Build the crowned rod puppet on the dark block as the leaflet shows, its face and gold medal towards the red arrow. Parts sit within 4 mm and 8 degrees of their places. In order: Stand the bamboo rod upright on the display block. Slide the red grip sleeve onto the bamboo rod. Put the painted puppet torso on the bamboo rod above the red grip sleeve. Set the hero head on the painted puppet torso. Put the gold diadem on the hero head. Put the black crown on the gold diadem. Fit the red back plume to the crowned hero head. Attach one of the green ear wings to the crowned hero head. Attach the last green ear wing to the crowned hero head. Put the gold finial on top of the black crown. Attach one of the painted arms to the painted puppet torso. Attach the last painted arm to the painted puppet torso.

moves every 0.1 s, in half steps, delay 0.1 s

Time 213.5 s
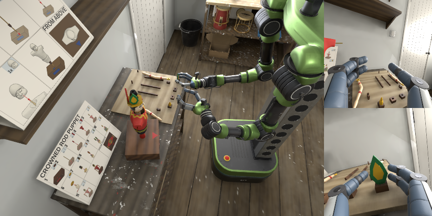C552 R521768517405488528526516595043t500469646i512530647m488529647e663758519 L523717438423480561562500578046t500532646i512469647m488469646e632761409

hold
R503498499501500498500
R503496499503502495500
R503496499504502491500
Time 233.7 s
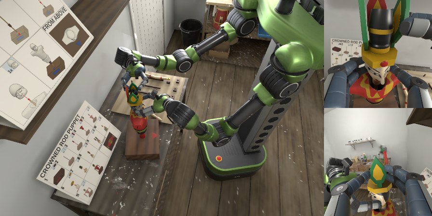C552 R467672410501496400400504499030t500475645i512521646m488523647e524708493 L470692402407532518520504598043t500531645i512469647m488473646e567742393

R504510502504498502500
R504508502
R504504502502498501500
hold
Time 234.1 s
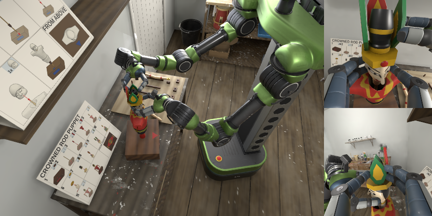C552 R467674410502498400400503498030t500475645i512521646m488523647e524707493 L470692402407532518520504598043t500531645i512469647m488474646e567742393

hold
hold
Rt500506498i500496499m500493498
Rt500499500i500499500m500499500
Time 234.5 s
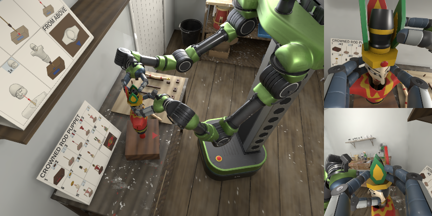C552 R467674410502498400400503498030t500475645i512521646m488523647e524707493 L470692402407532518520504598043t500531645i512469647m488474646e567742393

Rt500498500i500502500m500502500
Rt500498500i500503500m500503500
Rt500497500i500504500m500504500
Rt500497500i500504500m500504500
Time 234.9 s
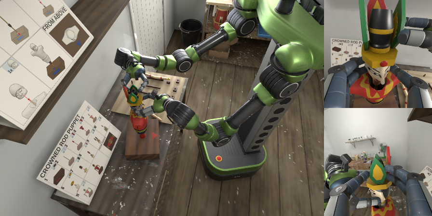C552 R467674410502498400400503498035t500472646i512523646m488526647e524707493 L470692402407532518520504598043t500531645i512469647m488474646e567742393

Rt500498500
hold
Ri500502500
Ri500502500
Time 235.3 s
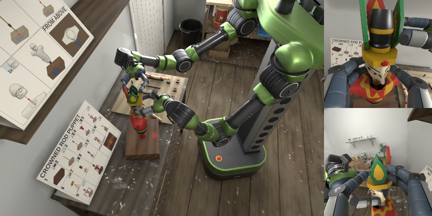C552 R467674410502498400400503498041t500470646i512527646m488529647e524707493 L470692402407532518520504598043t500531645i512469647m488474646e567742393

R503498508
R502498519
R502498532
R502496543
R502496547 L504498502
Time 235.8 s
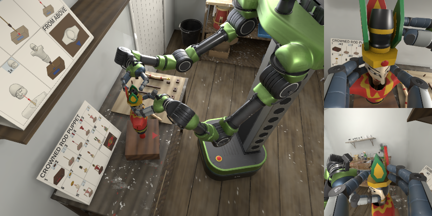C552 R467674412502498400400503498041t500470646i512528646m488529647e524708494 L470692402407532518520503598043t500531645i512469647m488474646e567742393

R502496547 L506498501499502502500
R502498538 L508498502500502504500
hold
L502498501500500500500
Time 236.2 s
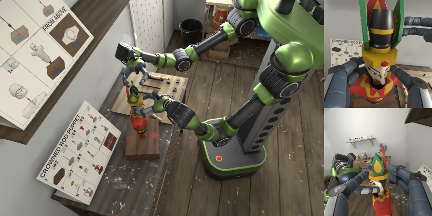C552 R467674420502498400400503498041t500470646i512528646m488529647e524710498 L470692402407531519521504598043t500531645i512469647m488474646e568742392

R503498504 L497498501
L496498500
hold
Lt500495499i500505499m500505499
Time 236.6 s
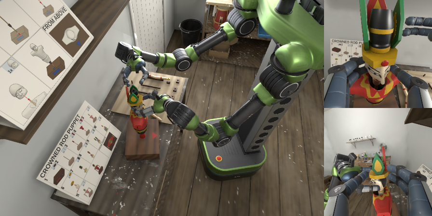C552 R467674421502498400400503498041t500470646i512528646m488529647e524710498 L470692402407531519521504598043t500531645i512469647m488474646e567742392

Lt500501500i500501500m500500501
Lt500502500i500498500m500498500
Lt500502500i500497500m500497500
Lt500503500i500496500m500496500
Lt500507500i500492500m500489500
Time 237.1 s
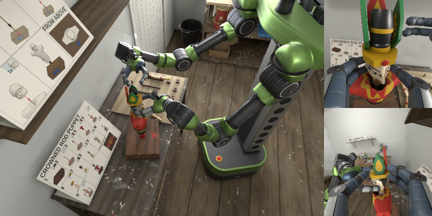C552 R467674421502498400400503498041t500470646i512528646m488529647e524710498 L469692402407531519521504598047t500533645i512467647m488471647e567742392

Lt500507500m500489500
Lt500506500i500495500
hold
hold
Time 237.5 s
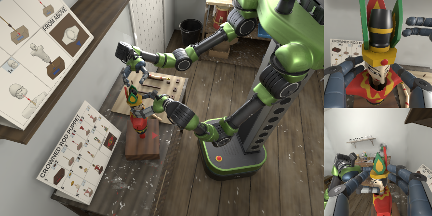C552 R467674421502498400400503498041t500470646i512528646m488529647e524710498 L469692402407531519521504598063t500540645i512460647m488461647e567742392

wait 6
Lt500502500i500498500m500498500
hold
Lm500498500
hold
R506504505504502497500t500509500i500492501m500491500 L516494499
R513516510508508493500t500502499i500499500m500498499 L538486494
R520532518513514486500t500506498i500496499m500495498 L561478484
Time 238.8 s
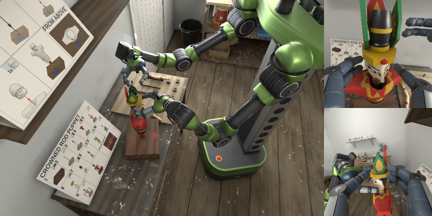C552 R467674421502499400400504498035t500474646i512526647m488526647e524711498 L471691402407531519521504598068t500543645i512458647m488458647e567742392

R526546524518518482500t500505500i500495500m500494500 L575474472
R531556528522522477500t500503500i500496500m500496500 L580474452
R532564531525524476500t500502501i500496501m500497501 L577476426
R532572531525524476500i500499500 L568480417
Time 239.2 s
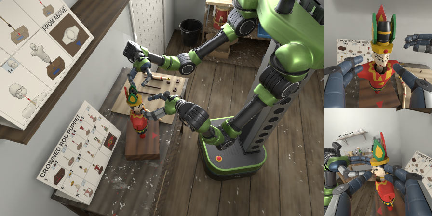C552 R471683426490512401402515512026t500478645i512521646m488521646e530721501 L484687395407531519521504598068t500543645i512458647m488458647e571743388

R532578531525524476500t500505499i500496499m500496499 L553484426
R532586531525524474500t500502500i500497500m500497500 L537490451
R532596531525524474500t500503499i500497499m500497499 L517494477
R530606530525522476500t500506498i500494499m500494499 L507496494
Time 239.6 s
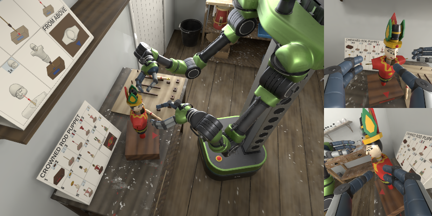C552 R476698431478530407408527530020t500481645i512518646m488518646e540734505 L492685383407531519521504598068t500543645i512458647m488458647e574742380

R528614529524520478500t500501500i500499500m500499500
R526616525521520479500t500503499i500497499m500497499
R525618523520518481500t500497502i500503501m500503501
R525618523519518483500i500502501
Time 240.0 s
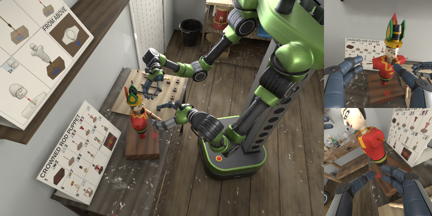C552 R480719436472546416418533546014t500484644i512515646m488515645e552744508 L493685383407531519521504598068t500543645i512458647m488458647e575742379

R525620523519518483500
R523618522519518483500
R523614522519516483500
R520600518516514485500
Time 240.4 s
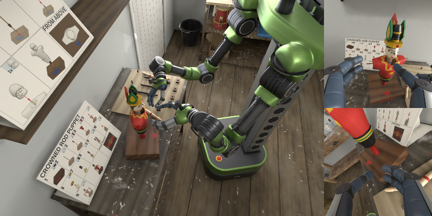C552 R484741440469558425427536558019t500481646i512518647m488518646e564751511 L493685383407531519521504598068t500543645i512458647m488458647e575742379

R515580516512512488500
R510552511508508493500
R506526507
R503508504503502499500
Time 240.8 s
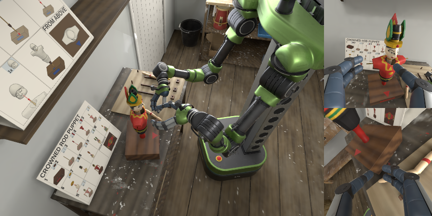C552 R487755442468566432434536565019t500481646i512518647m488518646e571754513 L493685383407531519521504598068t500543645i512458647m488458647e575742379

R502500501
hold
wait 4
R500498500
hold
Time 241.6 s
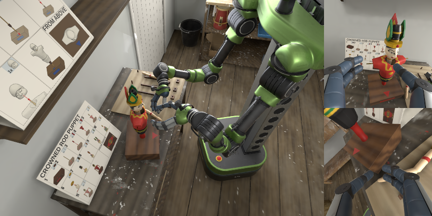C552 R487756442468566432434536566019t500481646i512518647m488518646e571755513 L493685383407531519521504598068t500543645i512458647m488458647e575742379

hold
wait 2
R502492501e498494499 L502492501e498492499
R502482501e498482499 L502482501e498482499
R502468501e498468499 L502468501e499468502
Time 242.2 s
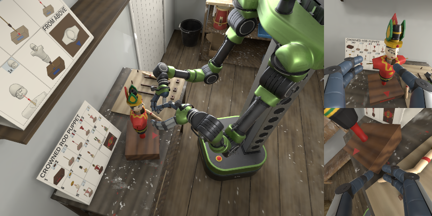C552 R487755442468566432434536566019t500481646i512518647m488518646e571754513 L493684383407531519521504598068t500543645i512458647m488458647e575742379

R504454502e498456499 L503454504e497456501
R503442504e496450500 L503442504e495446497
R503438504e496448500 L503438504e493444497
R501440503e494448499 L502440501e493444497
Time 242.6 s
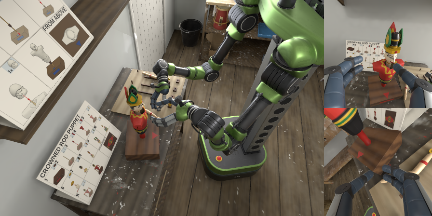C552 R487749442468566432434536566019t500481646i512518647m488518646e571748513 L493679383407531519521504598068t500543645i512458647m488458647e574735379

R502446501e496448498 L502444501e496446498
R502448501e498448499 L502448501e498448499
R502452501e498448499 L503450504e501450503
R502450501e498448499 L503450504e501450503
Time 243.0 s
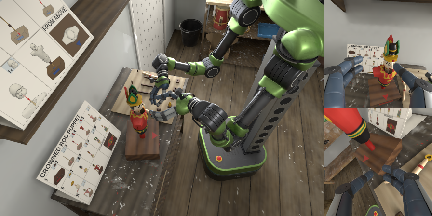C552 R487738442468566432434536566019t500481646i512518647m488518646e571738512 L492667383407531519521504598068t500543645i512458647m488458647e573725378

R502450501e498448499 L503448504e499450502
R502448501e498448499 L502448501e498448499
R501448503e498448499 L502448501e498448499
R501446503e498448499 L502446501e498448499
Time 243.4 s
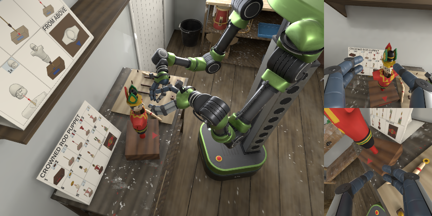C552 R487729442468566432434536566019t500481646i512518647m488518646e571729512 L493658383407531519521504598068t500543645i512458647m488458647e574716378

R501448503e498448499 L504448502e499450502
R502448501e498448499 L503448504e497448501
R502450501e498448499 L503450504e499450502
R502448501e498448499 L503448504e497448501
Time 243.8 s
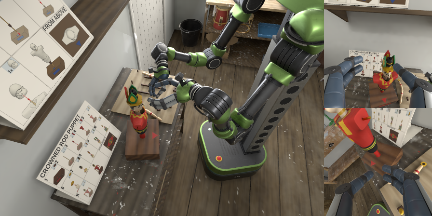C552 R486720442468566432434536566019t500481646i512518647m488518646e571720512 L493649383407531519521504598068t500543645i512458647m488458647e574707378

R502454501e500450500 L502454501e501452503
R504464502e502452501 L502464501e506458505
R503478504e502468501 L502478501e506472505
L503488504500500500500
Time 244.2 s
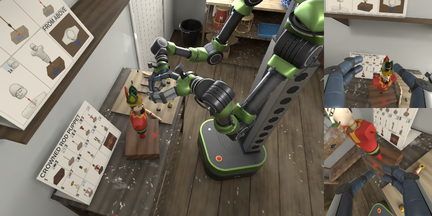C552 R487712442468566432434536566019t500481646i512518647m488518646e571711512 L492641383407531519521504598068t500543645i512458647m488458647e574699379

hold
hold
hold
R502496501
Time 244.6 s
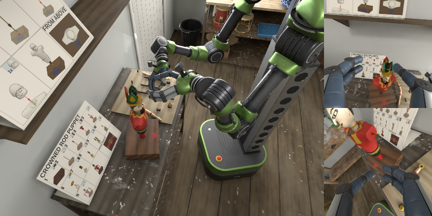C552 R487711442468566432434536566019t500481646i512518647m488518646e571710513 L492640383407531519521504598068t500543645i512458647m488458647e575697379

hold
R508508506504504495500
R517526515512512488500
R529552527524522478500
R537574538533532467500
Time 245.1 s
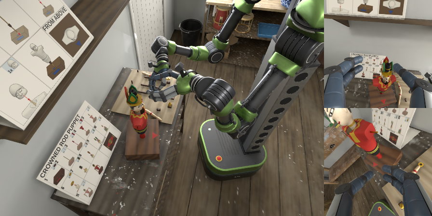C552 R487712443468569435437536569019t500481646i512518647m488518646e573710513 L493640383407531519521504598068t500543645i512458647m488458647e575697379

R546586544539538461500
R548594547542542458500
R548596547544542459500
R548598549544542459500
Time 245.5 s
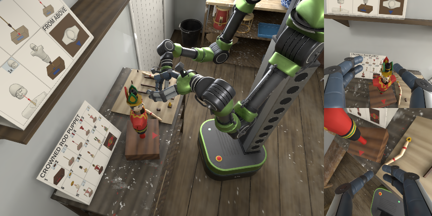C552 R495728451474588459461529587019t500481646i512518647m488518646e580712514 L493640383407531519521504598068t500543645i512458647m488458647e575697379

R544598547543542461500
R543598545540538462500
R536590537534532470500
R526578525523520480500
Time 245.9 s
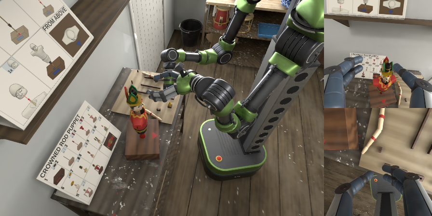C552 R503746460491599489490510599019t500481646i512518647m488518646e584713514 L493640383407531519521504598068t500543645i512458647m488458647e575697379

R514554513511510490500
R506528505
hold
R502500501500500500500
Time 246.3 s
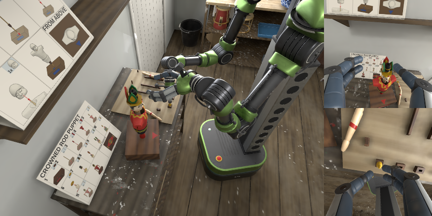C552 R506757463500600500500500600019t500481646i512518647m488518646e585714514 L492640383407531519521504598068t500543645i512458647m488458647e575697379

hold
hold
R501518503
R498536504
R500548504
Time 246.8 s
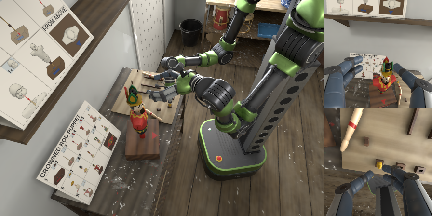C552 R506758463500600500500500600019t500481646i512518647m488518646e585714514 L493640383407531519521504598068t500543645i512458647m488458647e575697379

R501544503
R502530501
hold
hold
